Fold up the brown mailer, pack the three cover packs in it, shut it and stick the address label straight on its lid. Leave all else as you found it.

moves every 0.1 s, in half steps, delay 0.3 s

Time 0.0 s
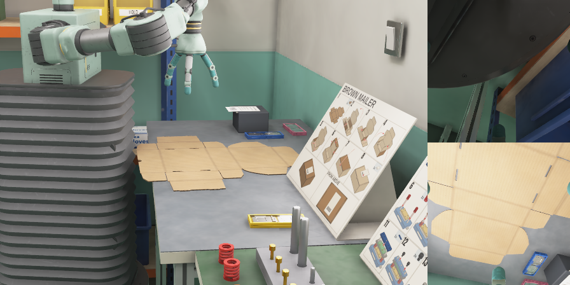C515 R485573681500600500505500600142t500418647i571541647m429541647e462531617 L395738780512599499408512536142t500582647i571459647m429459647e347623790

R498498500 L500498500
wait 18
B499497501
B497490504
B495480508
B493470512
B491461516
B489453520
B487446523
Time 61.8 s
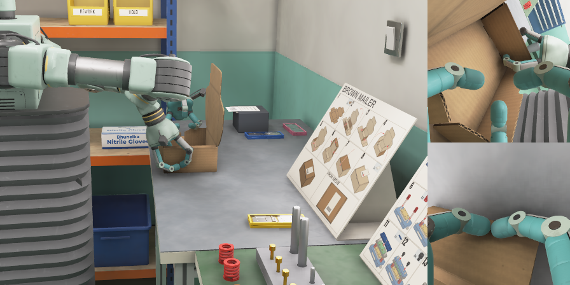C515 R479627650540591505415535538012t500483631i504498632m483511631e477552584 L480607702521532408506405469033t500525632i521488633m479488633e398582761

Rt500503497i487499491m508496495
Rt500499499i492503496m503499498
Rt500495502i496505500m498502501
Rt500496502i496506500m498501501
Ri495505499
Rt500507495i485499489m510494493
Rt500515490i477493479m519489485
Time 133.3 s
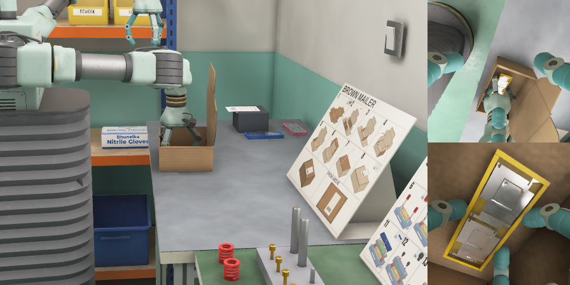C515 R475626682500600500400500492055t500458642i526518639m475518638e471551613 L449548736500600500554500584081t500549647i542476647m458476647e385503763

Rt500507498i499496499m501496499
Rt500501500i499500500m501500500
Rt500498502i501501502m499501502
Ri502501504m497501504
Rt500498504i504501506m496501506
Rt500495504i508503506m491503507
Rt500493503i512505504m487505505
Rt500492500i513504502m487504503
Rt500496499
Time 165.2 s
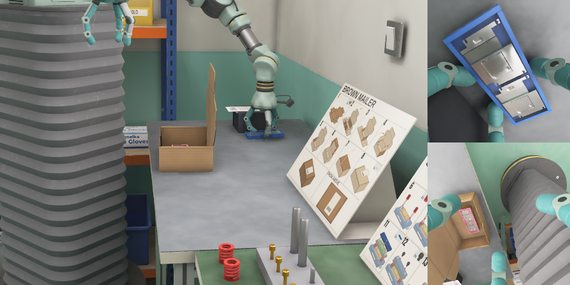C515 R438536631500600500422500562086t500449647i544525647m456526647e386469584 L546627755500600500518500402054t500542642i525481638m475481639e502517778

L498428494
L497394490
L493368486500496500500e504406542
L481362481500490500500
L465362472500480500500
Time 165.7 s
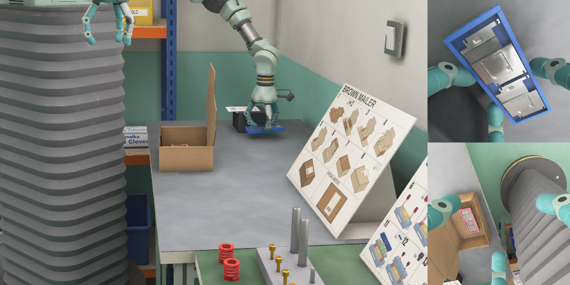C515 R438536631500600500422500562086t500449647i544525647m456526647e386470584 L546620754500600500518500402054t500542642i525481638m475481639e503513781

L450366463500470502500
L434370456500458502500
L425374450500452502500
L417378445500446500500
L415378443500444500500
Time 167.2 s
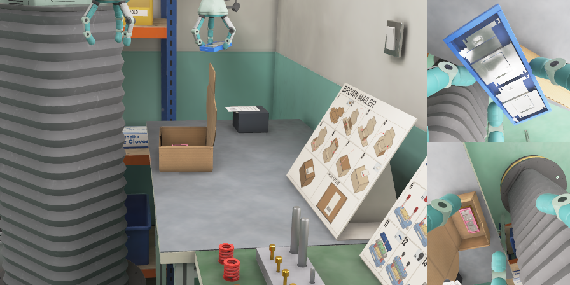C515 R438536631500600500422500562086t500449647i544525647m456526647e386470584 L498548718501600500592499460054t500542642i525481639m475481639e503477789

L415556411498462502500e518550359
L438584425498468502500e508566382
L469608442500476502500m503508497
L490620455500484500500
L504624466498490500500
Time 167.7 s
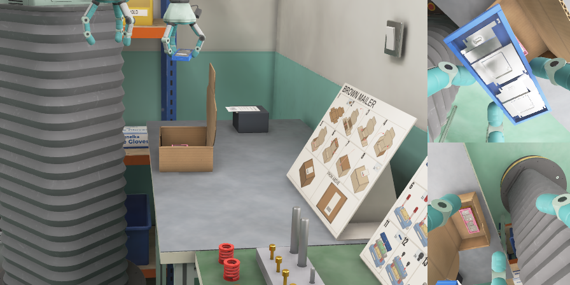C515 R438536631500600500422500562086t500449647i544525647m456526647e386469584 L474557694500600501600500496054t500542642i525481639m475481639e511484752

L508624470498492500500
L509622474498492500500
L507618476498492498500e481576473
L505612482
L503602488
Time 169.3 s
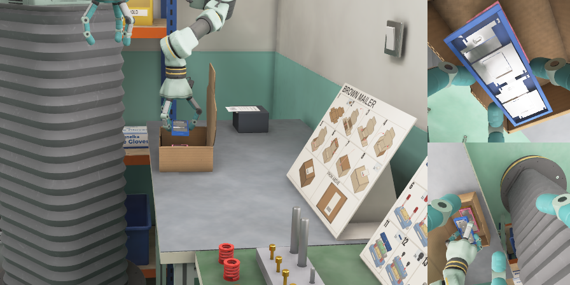C515 R438536631500600500422500562086t500449647i544525647m456526647e386469584 L475608682500600500600500508054t500542642i525481638m475481638e504519738

L498532502
L498518502
hold
hold
hold
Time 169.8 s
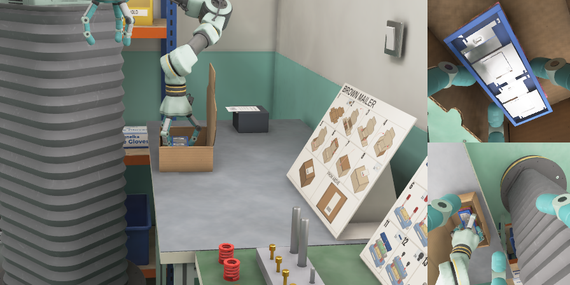C515 R438536631500600500422500562086t500449647i544525647m456526647e386469584 L475619682500600500600500507054t500542642i525481638m475481638e501525738

Lt500490497i498504499m502505499
Lt500497500i499502500m501502500
Lt500501501i501500501m499500501
Lt500501502i502499503m498499503
Lt500503503i503498505m497498505
Lt500504504i504498506m497498506
Lt500508503i511496505m489496505
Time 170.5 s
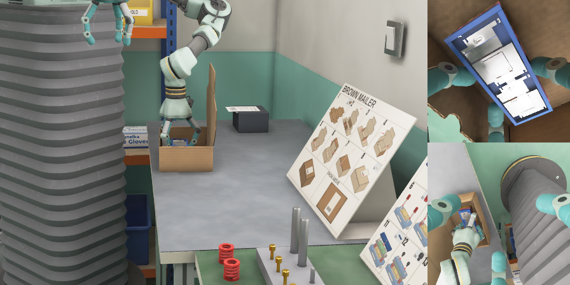C515 R438536631500600500422500562086t500449647i544525647m456526647e386469584 L475620682500600500600500507056t500544643i525481639m474481639e501526737

Lt500504501i512496503m488496503
Lt500501500i510497502m490497501
Li506499500m494499500
Lt500499500
Li502500500m498500500
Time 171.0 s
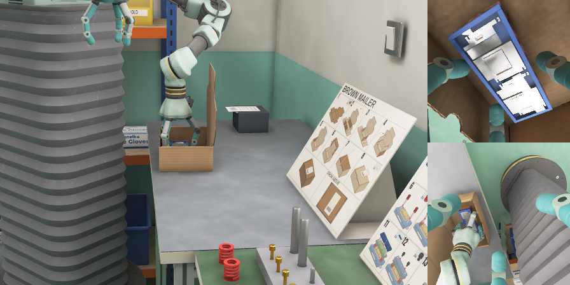C515 R438536631500600500422500562086t500449647i544525647m456526647e386469584 L475620682500600500600500507076t500551647i536477646m464477646e501526737

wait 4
L500498502
hold
hold
L498462502
L498424502
L498398506500502500500e528432505
L495394516500504500500e528428509
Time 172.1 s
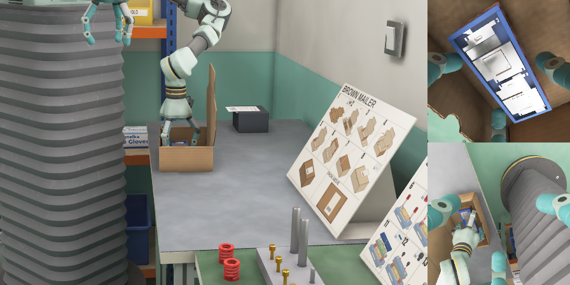C515 R438536631500600500422500562086t500449647i544525647m456526647e386469584 L475620682500600500600500507083t500550647i542475647m458476647e501525738

L491394528500512500500
L488398541502516500500
L485400553502522500500
L485408557502524500500
L488436543500518502500
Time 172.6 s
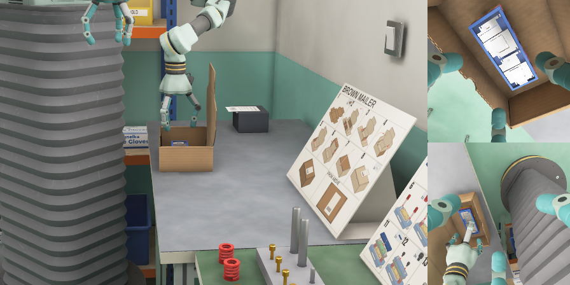C515 R438536631500600500422500562086t500449647i544525647m456526647e386469584 L474600685501600500600499505083t500550647i542475647m458476647e507513740

hold
hold
L498498500
hold
hold
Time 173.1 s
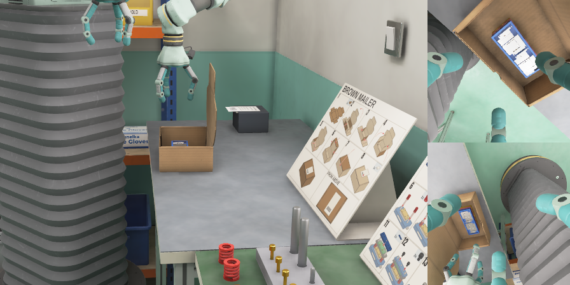C515 R438535631500600500422500562086t500449647i544525647m456526647e386469584 L472583694500600500600500491083t500550647i542475647m458476647e510501748

B500496506
B501489515
B502482527
B502474537
B503467547
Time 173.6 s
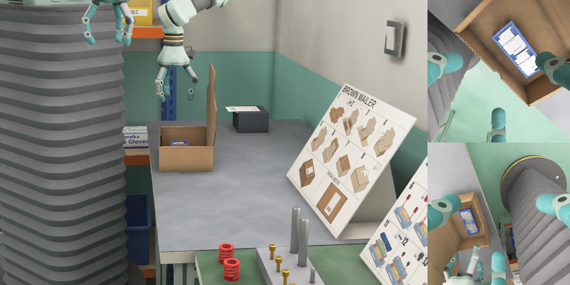C515 R439536631500600500421500561086t500449647i544525647m456526647e388469582 L472583695500600500600500492083t500550647i542475647m458476647e508501749

B504461555
B505457563
B505453569
B506449574
B506447577
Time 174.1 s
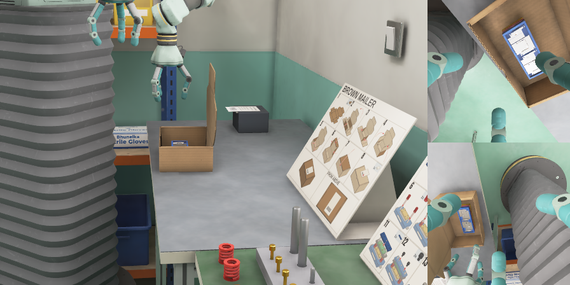C515 R442536628500600500413500549086t500449647i544525647m456526647e399469573 L466583696500600500600500506083t500550647i542475647m458476647e495501755

B507446579
B507446578
B507447577
B506449573
B505452569
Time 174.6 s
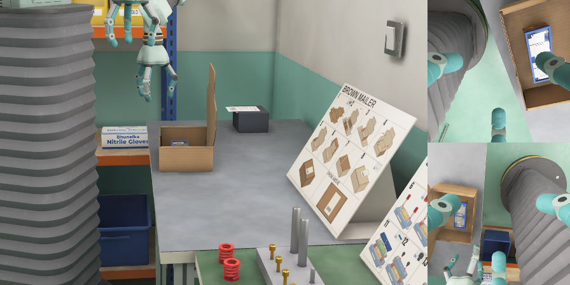C515 R452536625500600500403500523086t500449647i544525647m456526647e425469560 L456583696500600500594500534083t500550647i542475647m458476647e467501761

B505457562
B504463555
B503468546
B502475536
B501482526
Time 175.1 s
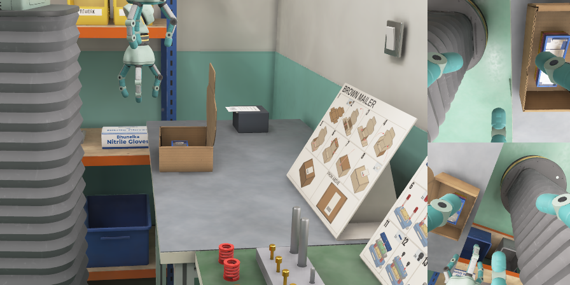C515 R462536623500600500400500494086t500449647i544525647m456526647e457469554 L445583693500600500581500559083t500550647i542475647m458476647e436501759

B501490515
hold
hold
B500500500
hold
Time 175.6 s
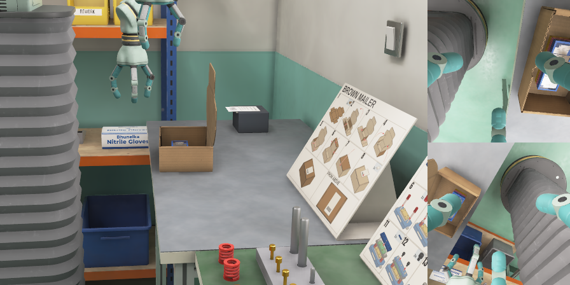C515 R466536623500600500401500484086t500449647i544525647m456526647e466469554 L442583691500600500574500567083t500550647i542475647m458476647e427501756

L498496496
Re500504500 Le502502500
R498496496e498506500 Le502504502
Re498510500 Le500508502
Re496510502 L498496502e500508504
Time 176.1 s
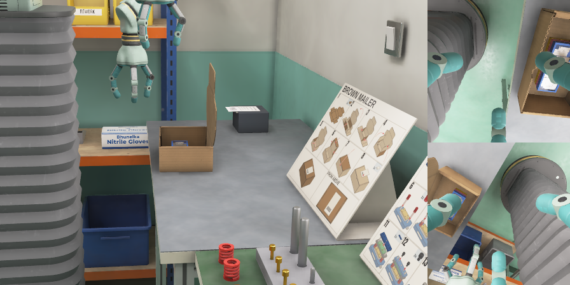C515 R466536624500600500401500484086t500449647i544525647m456526647e466469554 L442583692500600500574500567083t500550647i542475647m458476647e427501756

Re496510502 Le500508504
Re496512502 Le500510502
Re496512502 Le500510502
Re494514502 Le500510502
Re492518502 Le500514504
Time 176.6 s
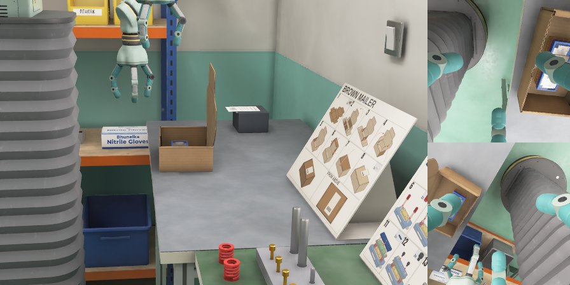C515 R466536624500600500401500484086t500449647i544525647m456526647e465471554 L442583692500600500574500567083t500550647i542475647m458476647e427503757

Re490520501 Le500516504
Re490520503 Le498516504
Re490520503 Le498516504
Re490520503 Le498516502
Re490520503 Le498518502
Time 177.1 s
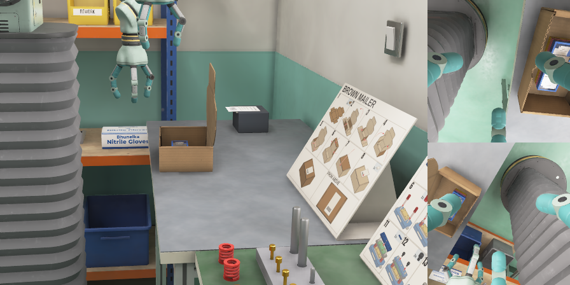C515 R466536624500600500401500484086t500449647i544525647m456526647e464474554 L442583692500600500574500567083t500550647i542475647m458476647e427505758

Re490520503 Le496518502
Re490520503 L498496498e496518502
Re490520505 Le496516502
Re490520505 Le496516502
Re490520505 Le496516502
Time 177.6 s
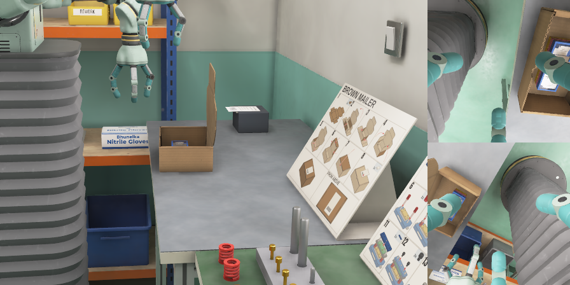C515 R466535624500600500401500484086t500449647i544525647m456526647e461478554 L442583692500600500574500567083t500550647i542475647m458476647e426509758

Re490520505 Le494516502
Re488520505 Le494518500
Re488522507 L498498500e494518500
Re488522507 Le494520500
Re488520507 Le494518500
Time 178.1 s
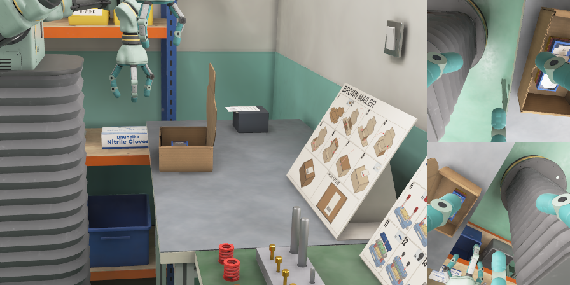C515 R466535624500600500401500484086t500449647i544525647m456526647e458484554 L442583692500600500574500567083t500550647i542475647m458476647e425513759

Re488520507 Le494518500
Re487520509 Le494518500
Re485520509 Le492518498
Re485520509 Le494518498
R498500500e490518507 Le494516498
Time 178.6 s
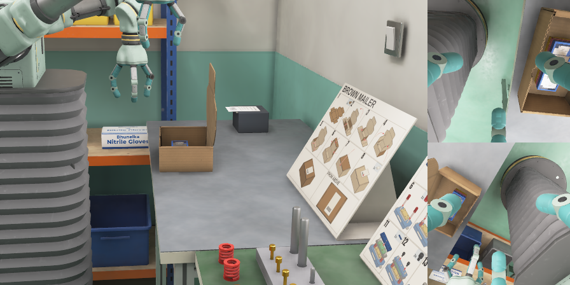C515 R466535624500600500401500484086t500449647i544525647m456526647e454488555 L442583692500600500574500567083t500550647i542475647m458476647e423517759

Re494514508 L498498498e496512498
L498500498e498510500
Le498506500
hold
hold
